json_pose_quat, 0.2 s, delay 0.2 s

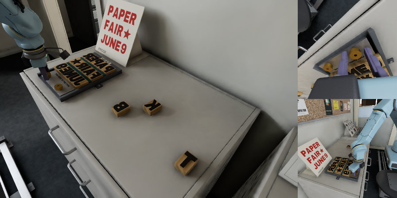R 430 396 34, 0 0 -100, 42 91 0, 38. Base. Camera 305 -266 434, 53 52 -67, 71 -70 2
{"arm": {"position": [0.430, 0.396, 0.034], "rotation": [0.001, 0.213, 0.977, 0.002], "gripper": 0.038}, "base": [0.000, 0.000, 0.000]}

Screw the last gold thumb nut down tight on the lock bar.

{"arm": {"position": [0.442, 0.399, 0.034], "rotation": [0.001, -0.158, 0.987, 0.001]}}
